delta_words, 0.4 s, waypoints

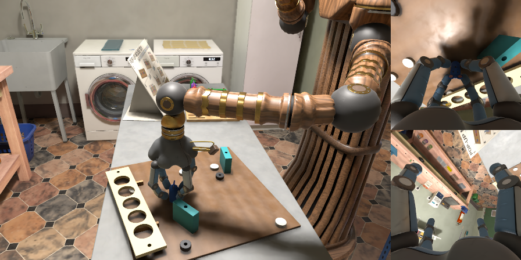R -200 -3 1271, -55 82 -17, 26 -3 -97, 195, tips 0 -110 179, 109 0 179, 0 109 179, -109 0 179. L -49 563 701, 0 100 0, 63 0 -78, 40, tips 0 29 179, 30 0 179, 0 -30 179, -30 0 179. Base. Camera 611, 1 46 89, 100 -3 0

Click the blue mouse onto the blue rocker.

R away 1 tipaway 0m500500500r500500500 L down 14 tipaway 0 close 14t500493500i492500500m500508500r508500499 B500500500
